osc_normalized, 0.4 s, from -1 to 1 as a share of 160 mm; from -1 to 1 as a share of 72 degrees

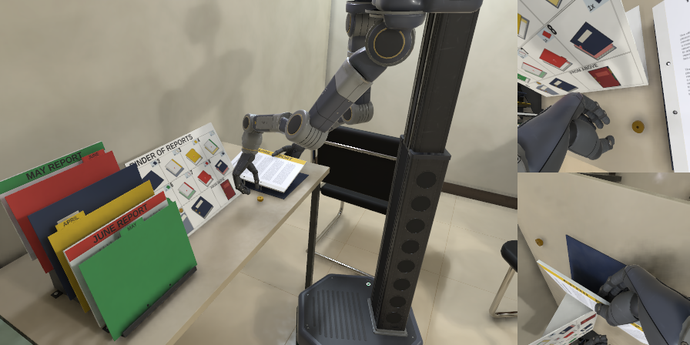R 383 -304 72, 76 64 11, 21 -7 -98, 1, tips 15 39 124, 21 55 124, 4 55 125, -12 53 122, -28 52 109. L 442 -21 76, -45 14 -88, -88 -21 42, 20, tips 15 -29 124, 21 -64 126, 4 -64 125, -12 -65 122, -28 -67 109. Base. Camera 286 1109 739, 10 -88 -47, -99 -11 -1

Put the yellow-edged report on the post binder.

[-0.002, -0.001, -0.017, 0.000, 0.000, 0.000, 1.00, 0.000, 0.000, 0.000, 0.000, 0.000, 0.000, 0.000, 0.000, 0.000, 0.000, 0.000, 0.000, 0.000, 0.000, 0.000, 0.000, 0.000, 0.000, 0.000, 0.000, 0.000, 0.60, 0.000, 0.000, 0.000, 0.000, 0.000, 0.000, 0.000, 0.000, 0.000, 0.000, 0.000, 0.000, 0.000, 0.000, 0.000, 0.000, 0.000, 0.000]
